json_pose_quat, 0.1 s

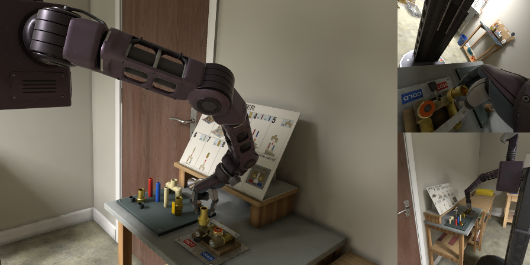R 435 -192 83, 0 0 -100, -59 81 0, 18, tips 12 22 104, 20 54 106, 5 53 105, -9 34 55, -18 33 49. Base. Camera -124 -842 513, 61 76 -23, 79 -62 6
{"arm": {"position": [0.435, -0.192, 0.083], "rotation": [0.000, -0.308, 0.951, -0.002], "gripper": 0.018, "thumb": [0.012, 0.022, 0.104], "index": [0.020, 0.054, 0.106], "middle": [0.005, 0.053, 0.105], "ring": [-0.009, 0.034, 0.055], "little": [-0.018, 0.033, 0.049]}, "base": [0.000, 0.000, 0.000]}

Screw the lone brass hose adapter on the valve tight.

{"arm": {"position": [0.435, -0.193, 0.082], "rotation": [0.000, -0.260, 0.966, -0.002], "gripper": 0.002, "thumb": [0.014, 0.036, 0.101], "index": [0.019, 0.046, 0.104], "middle": [0.005, 0.048, 0.103], "ring": [-0.009, 0.034, 0.052], "little": [-0.017, 0.033, 0.048]}}
